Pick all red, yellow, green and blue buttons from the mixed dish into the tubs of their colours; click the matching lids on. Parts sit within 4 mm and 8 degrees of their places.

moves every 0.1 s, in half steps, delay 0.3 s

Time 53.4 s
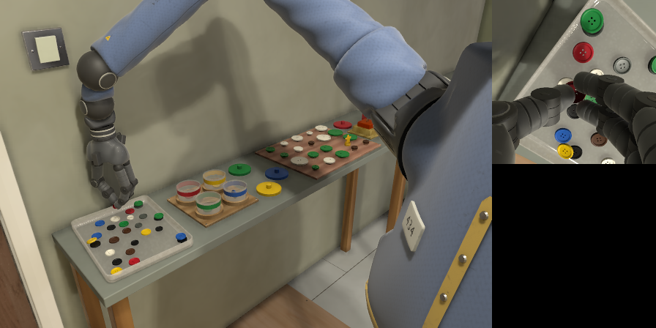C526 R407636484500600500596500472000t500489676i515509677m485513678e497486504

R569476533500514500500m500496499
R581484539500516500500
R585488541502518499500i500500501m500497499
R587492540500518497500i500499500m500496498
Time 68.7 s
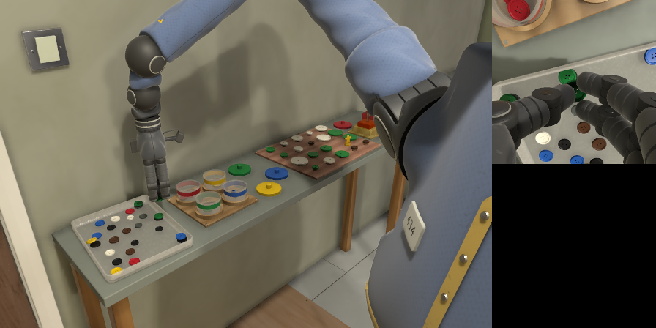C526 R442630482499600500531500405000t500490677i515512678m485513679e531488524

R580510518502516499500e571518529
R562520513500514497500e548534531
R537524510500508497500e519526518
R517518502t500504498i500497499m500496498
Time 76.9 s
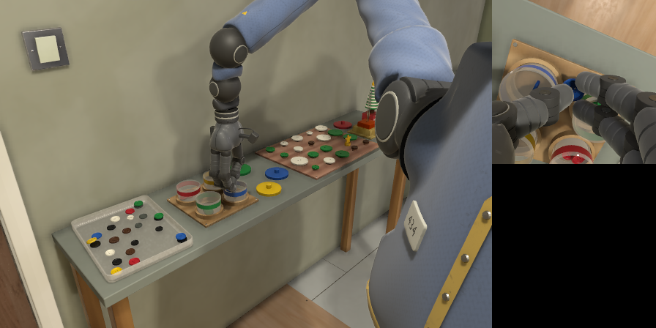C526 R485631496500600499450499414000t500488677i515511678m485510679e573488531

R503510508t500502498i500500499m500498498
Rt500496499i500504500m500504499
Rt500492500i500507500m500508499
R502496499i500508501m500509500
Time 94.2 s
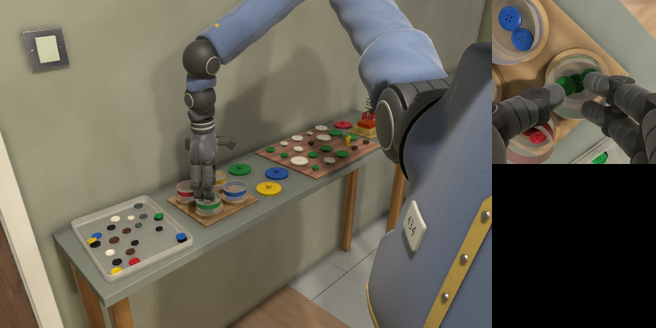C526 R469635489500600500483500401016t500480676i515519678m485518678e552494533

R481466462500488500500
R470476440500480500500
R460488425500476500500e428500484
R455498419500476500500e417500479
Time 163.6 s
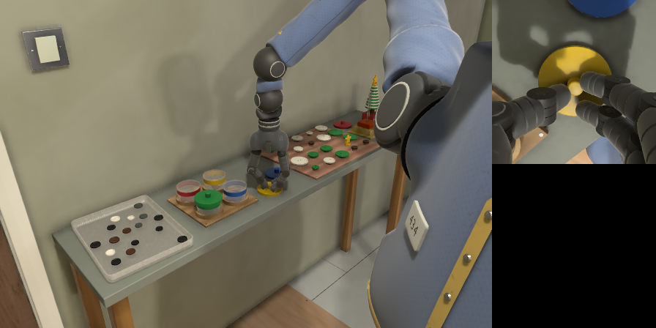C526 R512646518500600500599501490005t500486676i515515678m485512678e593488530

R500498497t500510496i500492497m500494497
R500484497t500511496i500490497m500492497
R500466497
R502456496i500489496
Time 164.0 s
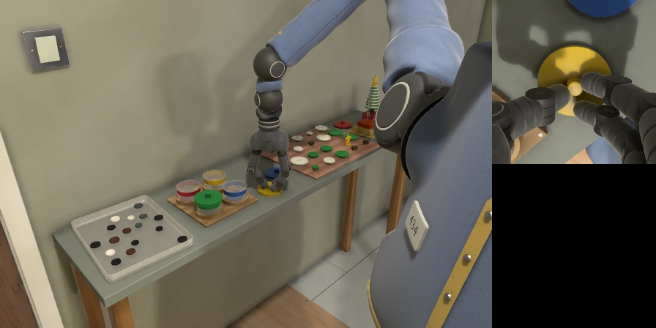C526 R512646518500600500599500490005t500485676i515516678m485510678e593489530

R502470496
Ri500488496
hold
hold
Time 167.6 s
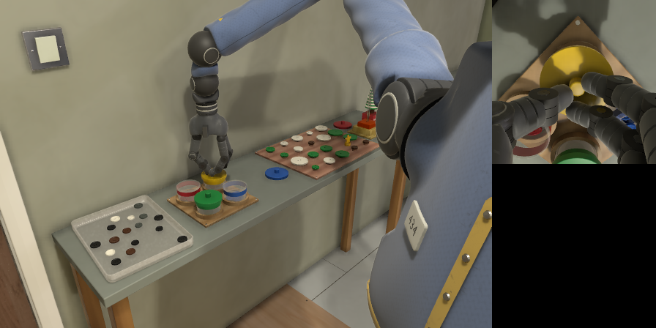C526 R469634521500600501600500490000t500488675i515516678m485503675e564497536

hold
R502508499500494500500t500507497i500491498
R502496499500488500500t500502499i500497499
R502494499t500499500i500501500m500501500
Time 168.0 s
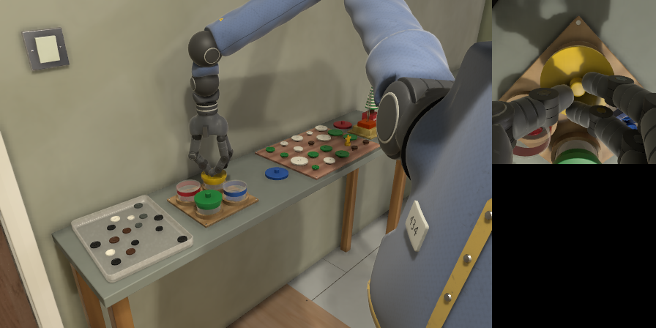C526 R469634521500600500599500490000t500488675i515517677m485503675e564498536

R502494499498496501500t500498500i500502500m500502500
Rt500496500i500503500m500504500
Rt500495500i500504500m500505500
Rt500493501i500505500m500513502
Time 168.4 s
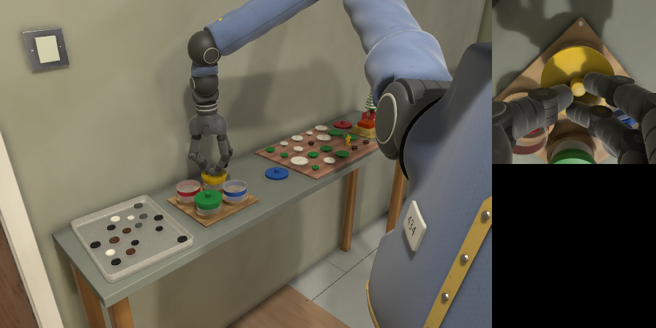C526 R469634521500600500600500495002t500487675i515519678m485503675e564497536

R502494496i500503500m500513502
Rt500496501i500499501m500511503
R500494497i500497500
Rm500503501
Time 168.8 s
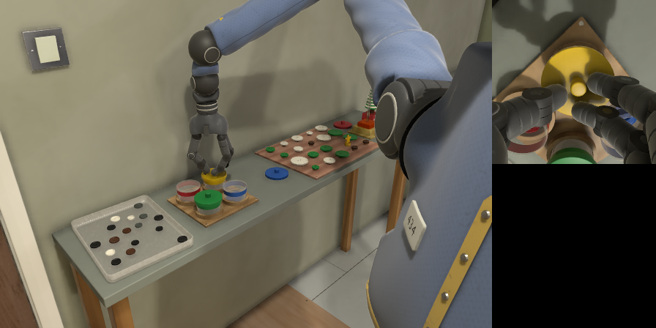C526 R469633521500600500600500495016t500480676i515523678m485514676e565497536

R502496499i500499500
hold
R503494498
R508482501
R519470506
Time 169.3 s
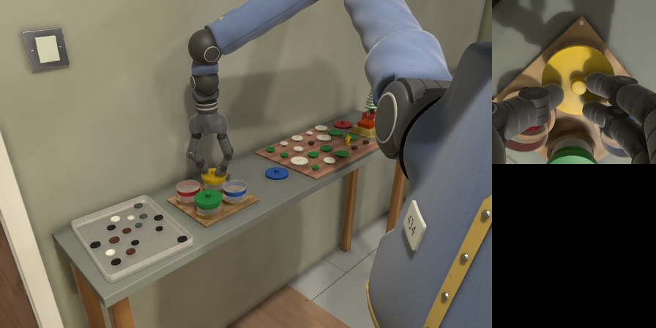C526 R468633521500600500600500495019t500479676i515521678m485520678e565496536

R544466515500504500500
R569474526500510500500
R590484538500512500500
R603494541502512499500
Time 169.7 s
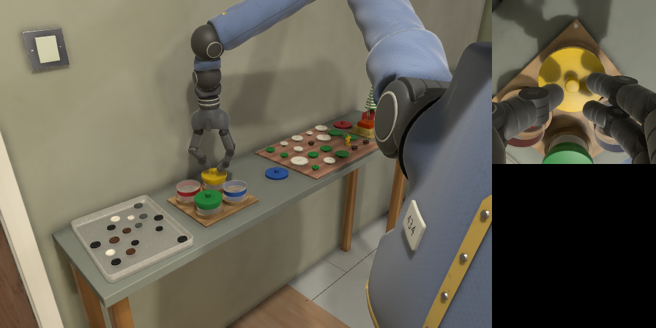C526 R471629522500600500600500495019t500479676i515521678m485520678e567494535

R605500541502512499500
R605504541500512500500
R607510543500512500500
R602516544502512499500
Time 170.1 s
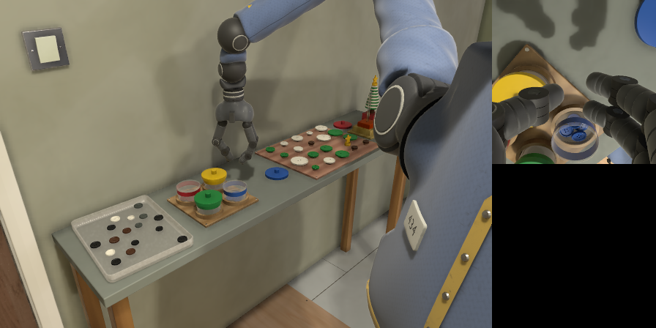C526 R490627530500600500599500487019t500479676i515521678m485520678e583487530

R589526536500510497500
R569532526500510497500
R542534516
R519528506500504500500
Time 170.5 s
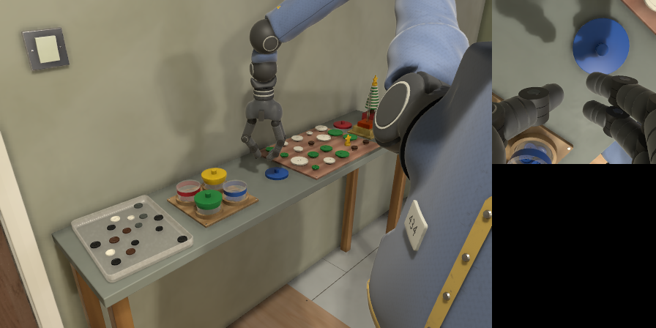C526 R513631540499600500597501478019t500479676i515521678m485520678e601481523

R507516500
hold
hold
hold
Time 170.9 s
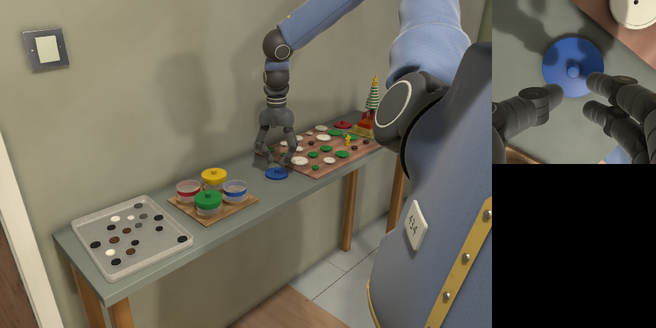C526 R519637542500600499597500474019t500479676i515521678m485520678e603483524

R498506504
R496518508
R496528505
R498532501t500504500i500495500m500496500
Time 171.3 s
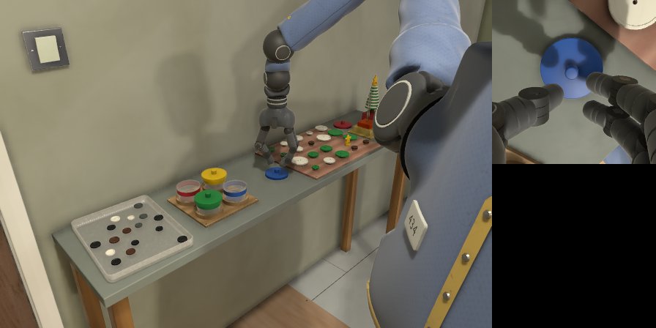C526 R519638542500600500597500474019t500479676i515521678m485520678e603483524

R500530497t500505500m500495500
R502522499i500495500
R502512499t500505500i500494500m500495500
Rt500504500m500495500
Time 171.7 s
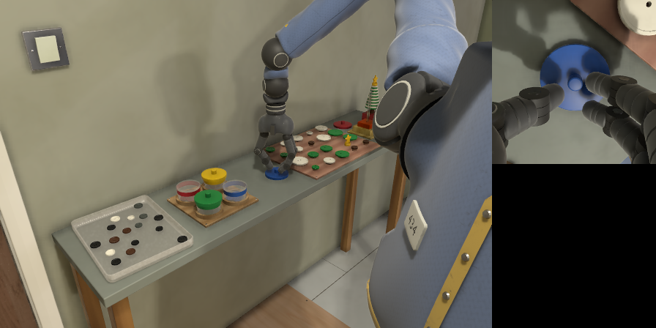C526 R518644543500600499597500474016t500480677i515519678m485519678e601486527

Rt500505500i500499500m500495500
Rt500501500m500495500
Rm500495500
Rt500502499i500496499m500499500
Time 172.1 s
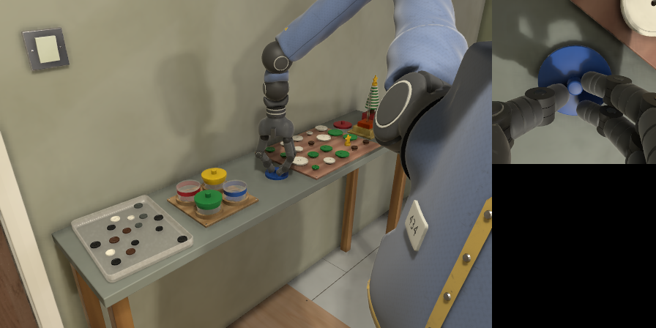C526 R518646543500600500597500474008t500484677i515516679m485513678e600488528

Rt500507498i500493498m500497498
R502504496t500511496i500490497m500495497
R502494496t500512495i500489496m500494496
R502482496t500510496m500495498
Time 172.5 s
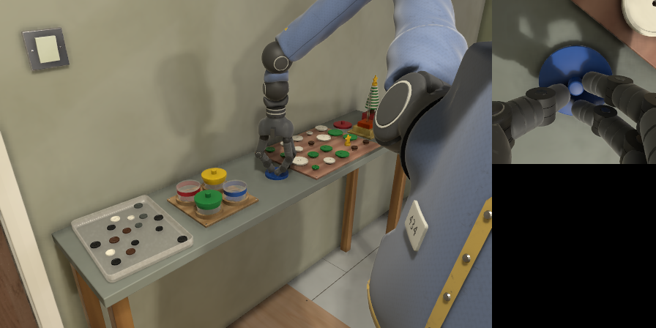C526 R518646543500600500597500474004t500485676i515516678m485509678e600488528

R500466497i500488496
R500456497m500499500
R502466499
hold
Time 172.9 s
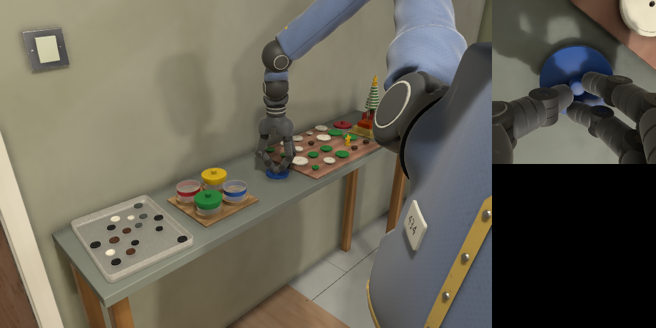C526 R518643543500600500597500474000t500488676i515516678m485503675e601486526

hold
hold
hold
hold
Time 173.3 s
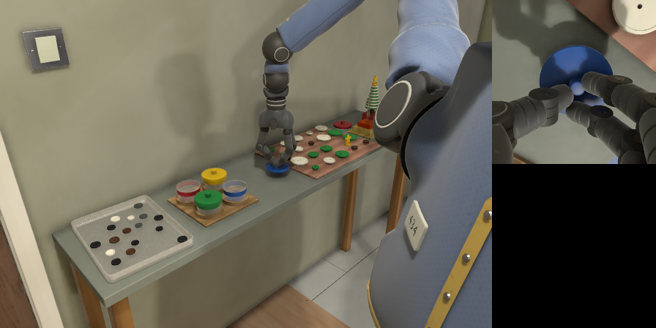C526 R518639543500600500597500474000t500488676i515516678m485503675e602484525

R498478494
R492462486
R479450471
R464452455
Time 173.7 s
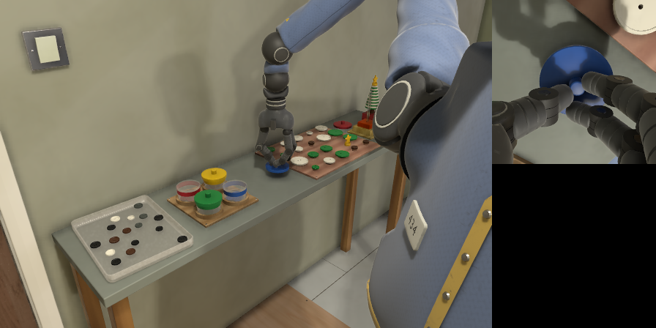C526 R518639543500600500597500474000t500488676i515516678m485503675e602484525

R452460439
R442470429500500500500
R438480424
R438486424
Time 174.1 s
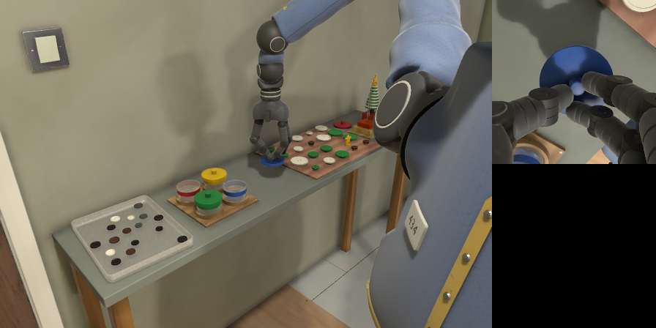C526 R513629536500600500597500474000t500488676i515516678m485503675e602480522

R439490421
R439494421
R444500425
R448504434
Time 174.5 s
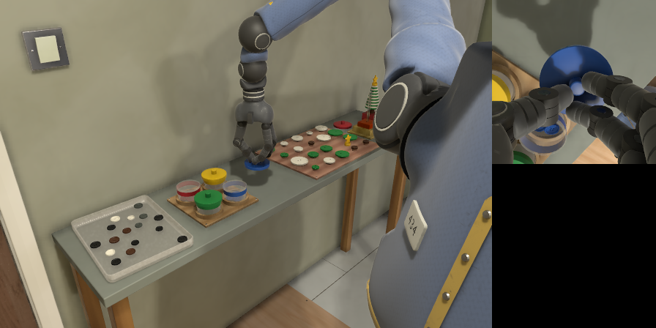C526 R500626521500600500597500474000t500488676i515516678m485503675e594481525

R461514447
R470522460
R485522476
R494516489
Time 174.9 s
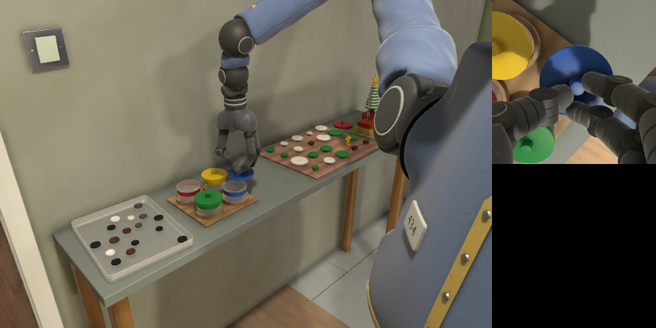C526 R488627506500600500597500474000t500488676i515516678m485503675e582487530

R501508494
hold
hold
hold
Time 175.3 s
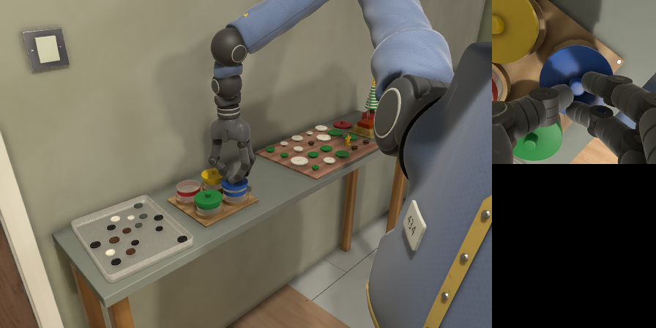C526 R485631503500600500597500474000t500488676i515516678m485503675e575492534

R501502502
R501508502
R503512500
R503510498
R503506498501500502500
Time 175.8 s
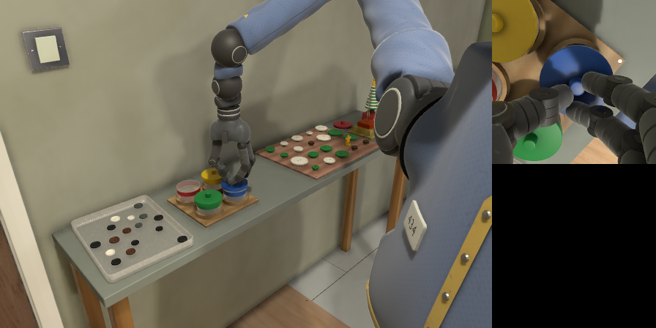C526 R485632503500600500597500474000t500488676i515516678m485503675e574493534

R502510499
R502512499
R502514499
R502518499
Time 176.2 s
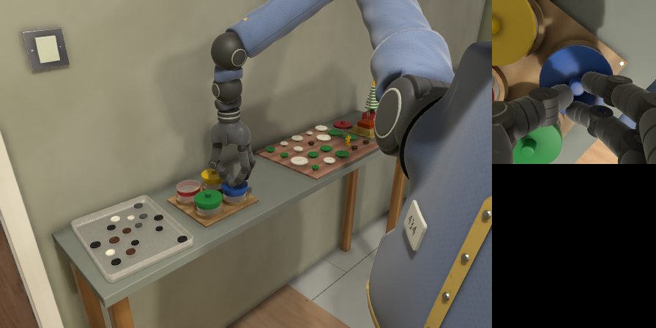C526 R485634503500600500597500474000t500488676i515516678m485503675e574494535

R503520498
hold
hold
R503508498500494500500t500505498i500494499
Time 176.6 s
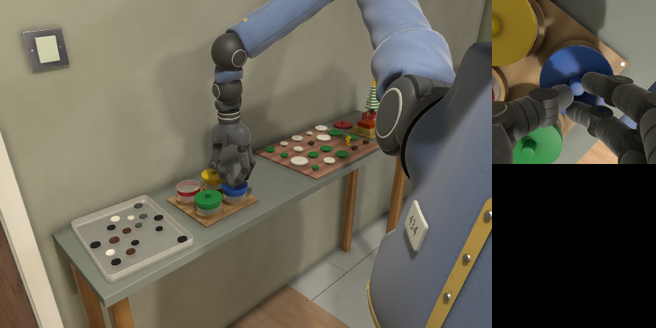C526 R485634503500600500597500474000t500488676i515517678m485503675e573494535

R503496498500488500500t500501500i500500501
R503494498500490500500t500499500i500502500m500502500
Rt500497500i500503500m500503500
R503496498498498501500t500496499i500504499m500505500
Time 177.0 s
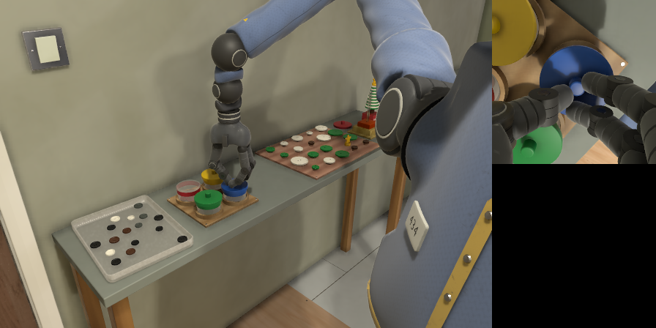C526 R485634503500600501597500475000t500488675i515516678m485503675e573494535

Rt500493500i500506500m500511502
R502496499500500500500i500505500m500512502
Rt500495501i500501500m500511502
Ri500498501m500507502
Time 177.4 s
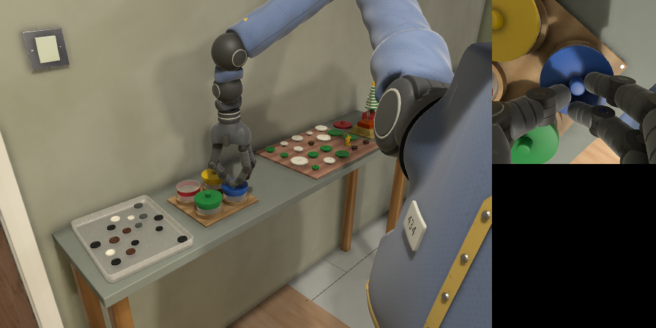C526 R485634503500600500598500480005t500485676i515519678m485505675e574494534

R503496500i500497500m500504501
R509488508m500503501
R518480521500504500500
R534476539500512500500
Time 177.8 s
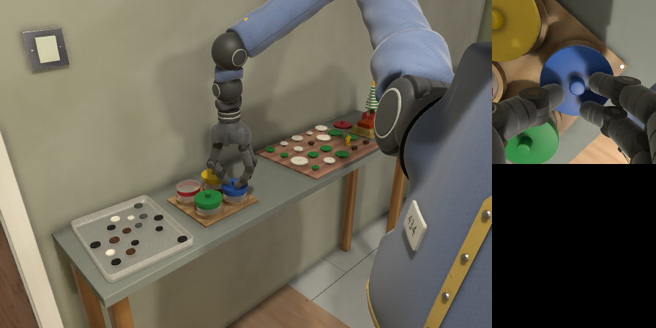C526 R485634503500600500598500480019t500479676i515522678m485518677e574494534

R547480557500520500500
R558482574500524500500
R565486584500526500500
R567488587500526500500
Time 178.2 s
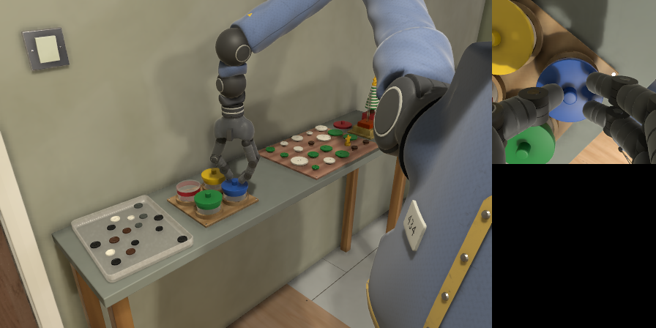C526 R489631507500600500597500476020t500478676i515521678m485520678e580490532

R570490588502526499500
R568490589502526499500
R567492587503526500500
R567494587503526500500
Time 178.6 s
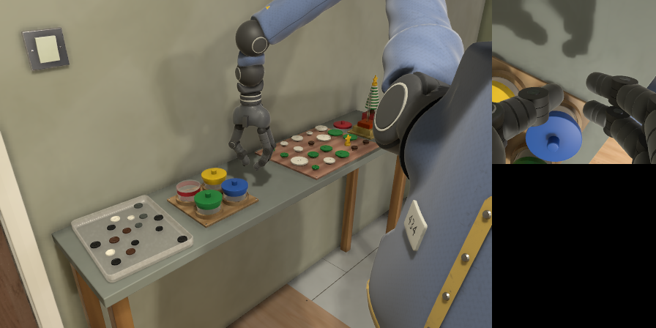C526 R501628524500600499591500459020t500478676i515521678m485520678e594484527

R570494588502526499500
R568496589502526499500
R567496587502524499500
R567496587502524499500
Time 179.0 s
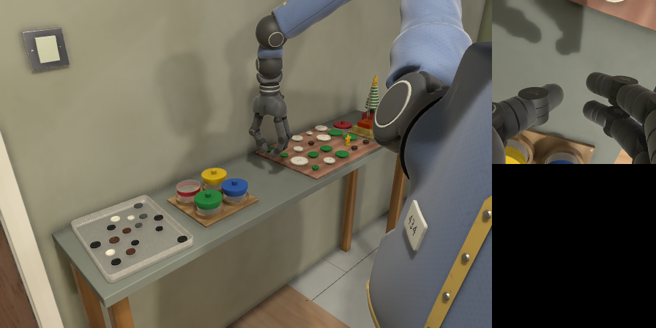C526 R515627543499600500582500443020t500478676i515521678m485520678e605480521

R567496587502526499500
R567496587502526499500
R567496587502526499500
R566498586503526500500
